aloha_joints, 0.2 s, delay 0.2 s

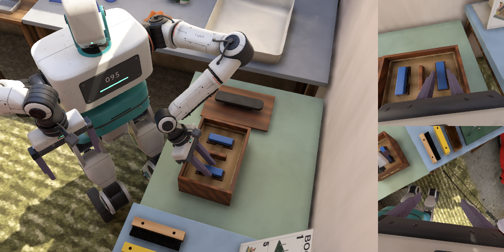R joints -10 135 43 123 -39 85 -128, 300 -221 337, 0 0 -100, 0 -100 0, 128. L joints 107 19 -122 121 -114 85 -41, 448 147 101, 47 32 -82, 56 -83 0, 36. Torso joints 301. Base. Camera 890 -256 1190, -47 34 -81, 60 80 -2
[1.874, 0.330, -2.124, 2.117, -1.990, 1.478, -0.707, 0.28, -0.179, 2.357, 0.744, 2.143, -0.687, 1.479, -2.232, 1.00, 0.301, 0.000, 0.000, 0.000]

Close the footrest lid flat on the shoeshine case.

[1.936, 0.387, -2.051, 2.118, -1.821, 1.558, -0.661, 0.59, -0.179, 2.358, 0.745, 2.142, -0.687, 1.479, -2.232, 1.00, 0.301, 0.000, 0.000, 0.000]
